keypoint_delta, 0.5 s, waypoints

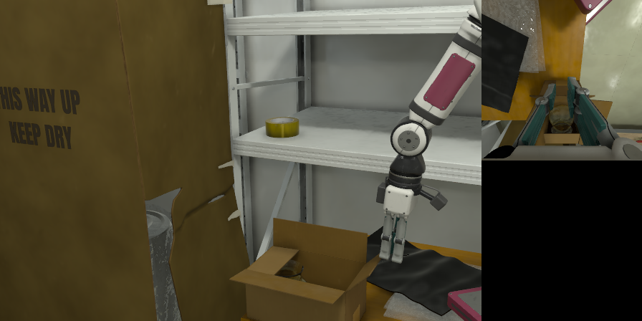R 295 508 1043, -10 99 5, -50 0 -87, 20. Camera 714, -1 28 96, 100 5 0

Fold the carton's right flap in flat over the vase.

R493532504505500497505500497
